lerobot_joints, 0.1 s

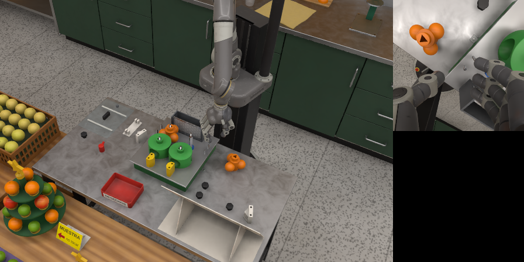R joints 4 9 43 138 -25 41 76, 338 202 200, 3 -2 -100, 80 -59 3, 48, tips 0 -36 176, 30 34 178, 0 35 178, -30 35 178. Torso joints 811. Base. Camera 1384 1008 1572, -52 -46 -72, -69 72 4
{"j1.pos": 3.8, "j2.pos": 9.1, "j3.pos": 43.0, "j4.pos": 138.4, "j5.pos": -24.6, "j6.pos": 41.1, "j7.pos": 76.0, "grip.pos": 31, "thumb_x.pos": 0.0, "thumb_y.pos": -36.3, "thumb_z.pos": 175.7, "index_x.pos": 30.3, "index_y.pos": 34.3, "index_z.pos": 177.9, "middle_x.pos": 0.0, "middle_y.pos": 34.9, "middle_z.pos": 177.7, "ring_x.pos": -30.3, "ring_y.pos": 34.6, "ring_z.pos": 177.9, "t1.pos": 811.2, "forward.pos": 0.0, "left.pos": 0.0, "turn_left.pos": 0.0}

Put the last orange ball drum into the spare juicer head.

{"j1.pos": -2.4, "j2.pos": 13.9, "j3.pos": 45.7, "j4.pos": 136.3, "j5.pos": -28.8, "j6.pos": 40.7, "j7.pos": 78.7, "grip.pos": 32, "thumb_x.pos": 0.0, "thumb_y.pos": -36.5, "thumb_z.pos": 175.6, "index_x.pos": 30.3, "index_y.pos": 34.1, "index_z.pos": 178.0, "middle_x.pos": 0.0, "middle_y.pos": 35.0, "middle_z.pos": 177.6, "ring_x.pos": -30.3, "ring_y.pos": 33.9, "ring_z.pos": 178.0, "t1.pos": 811.1, "forward.pos": -0.1, "left.pos": 0.0, "turn_left.pos": 0.0}
